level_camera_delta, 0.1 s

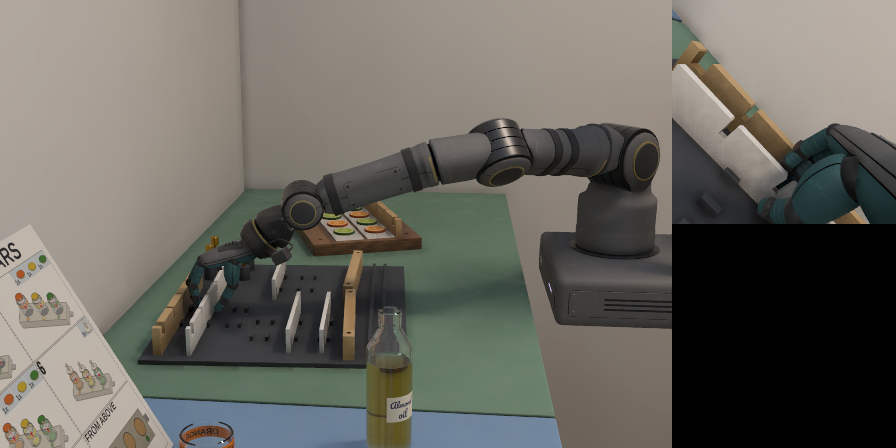R -202 497 1405, -24 97 1, -97 -24 5, 16, tips 13 25 105, 18 54 105, 4 53 105. Base. Camera 1370, 0 25 97, 100 1 0

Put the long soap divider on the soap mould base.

R500500500500500500494t500505500i500497501m500496500
